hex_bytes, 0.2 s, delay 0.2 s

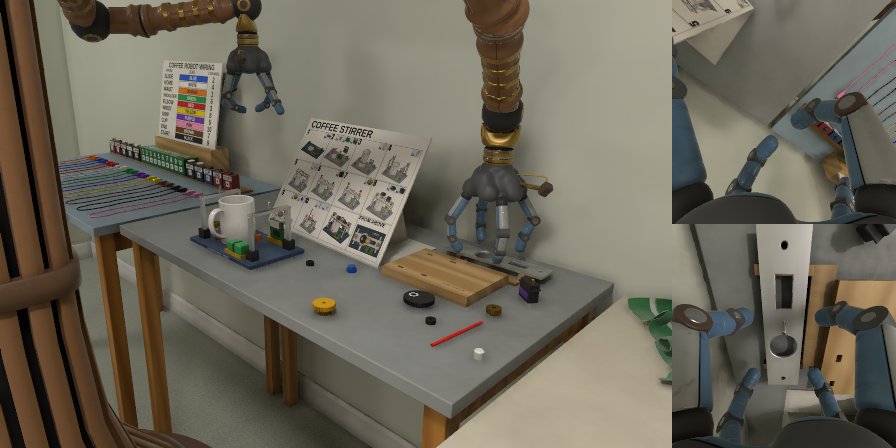R 333 407 1109, 0 100 0, -100 0 1, 111, tips 0 -66 179, 65 0 179, 0 65 179, -66 0 179. L -241 182 1577, 0 100 0, -76 0 -65, 30, tips 0 25 163, 146 0 158, 0 -25 163, -143 0 160. Base. Camera 452, 0 31 95, 100 -1 0

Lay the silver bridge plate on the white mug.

80680084D7FE80281C77280083E8007BC8007FF8007B98008448007FF800800800800800800D7E800800800800800800800800800800800800800800800
